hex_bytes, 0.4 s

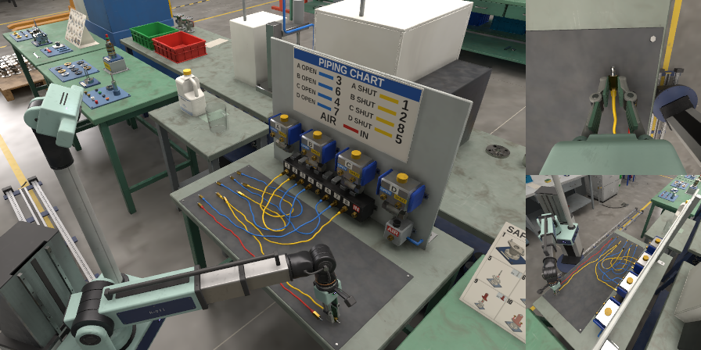R 177 1107 697, 17 97 -20, -75 0 -66, 14. Base. Camera 1125, -3 61 80, 100 4 0

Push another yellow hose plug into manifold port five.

7D37B1625830800740FFF800800800
